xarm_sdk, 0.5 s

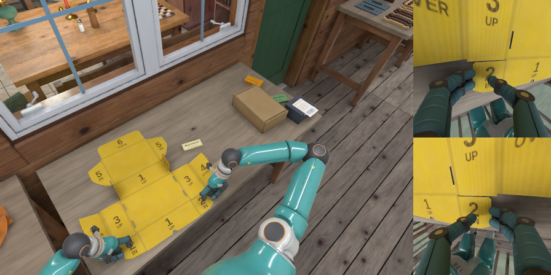R 408 -206 24, 2 38 -92, -6 -92 -38, 21, tips 0 -19 145, 12 20 147, -12 20 147. L 432 161 24, -3 -38 -92, -5 -92 38, 21, tips 0 19 146, 12 -20 147, -12 -19 147. Base. Camera 75 113 1006, 47 -40 -79, -61 -79 4
right.set_servo_cartesian([408.0, -206.1, 24.0, -157.5, 0.3, -3.6])
right.set_gripper_position(144)
right.move_thumb(0.0, -18.8, 145.2)
right.move_index(11.5, 19.5, 146.7)
right.move_middle(-11.5, 19.8, 146.8)
left.set_servo_cartesian([431.7, 161.3, 23.8, 157.4, 0.5, -3.3])
left.set_gripper_position(141)
left.move_thumb(0.0, 18.5, 145.6)
left.move_index(11.5, -19.6, 146.7)
left.move_middle(-11.5, -19.4, 146.9)
base.move(0.0, 0.0, 0.0)

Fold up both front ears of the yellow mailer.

right.set_servo_cartesian([407.4, -203.0, 47.2, -139.3, 0.6, -3.4])
right.set_gripper_position(65)
right.move_thumb(0.0, -19.0, 145.3)
right.move_index(11.5, 15.3, 145.6)
right.move_middle(-11.5, 14.8, 146.4)
left.set_servo_cartesian([430.8, 158.7, 47.4, 139.3, 0.5, -3.4])
left.set_gripper_position(58)
left.move_thumb(0.0, 18.8, 145.7)
left.move_index(11.5, -13.6, 145.2)
left.move_middle(-11.5, -13.5, 145.2)
base.move(0.0, -0.1, 0.0)
